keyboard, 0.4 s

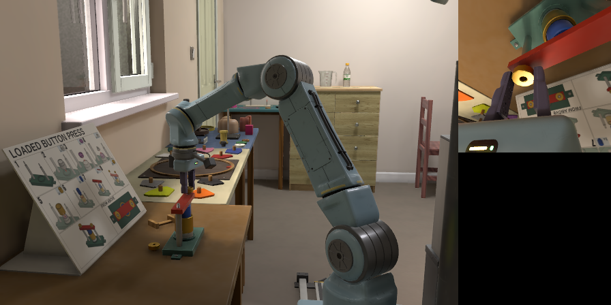R -124 348 1260, 0 100 0, -43 0 -90, 29. Camera 491, 0 19 98, 100 1 0

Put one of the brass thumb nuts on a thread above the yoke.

> a6 r1 w10 k1 e48 x6
